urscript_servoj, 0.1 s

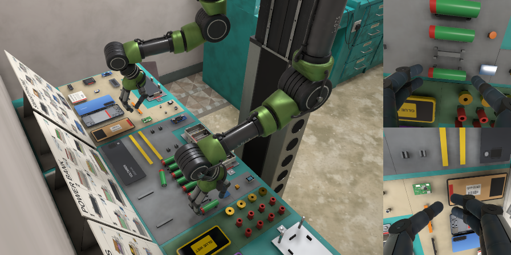R joints 18 -12 96 -11 -113 -20, 322 -314 892, 14 -1 -99, 99 1 14, 11, tips 0 -15 145, 12 14 146, -12 14 147. L joints -8 -8 82 6 -113 9, 314 178 842, 1 0 -100, -100 -1 -1, 76, tips 0 47 145, 12 -46 146, -12 -46 146. Torso joints 833. Base. Camera 695 623 1670, -42 -61 -67, -83 56 2
servoj([0.3121, -0.2135, 1.6682, -0.1915, -1.9753, -0.3492]) # right
rq_move(233) # right
set_thumb([0.000, -0.015, 0.145]) # right
set_index([0.012, 0.014, 0.146]) # right
set_middle([-0.012, 0.014, 0.147]) # right
servoj([-0.1363, -0.1375, 1.4247, 0.1034, -1.9662, 0.1528]) # left
rq_move(102) # left
set_thumb([0.000, 0.047, 0.145]) # left
set_index([0.012, -0.046, 0.146]) # left
set_middle([-0.012, -0.046, 0.146]) # left
set_torso([0.833])
set_base([0.000, 0.000, 0.0000])

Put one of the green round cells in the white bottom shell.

set_middle([-0.012, 0.013, 0.146]) # right
servoj([-0.1334, -0.1127, 1.3543, 0.1005, -1.9365, 0.1449]) # left
set_base([0.000, 0.000, 0.0001])
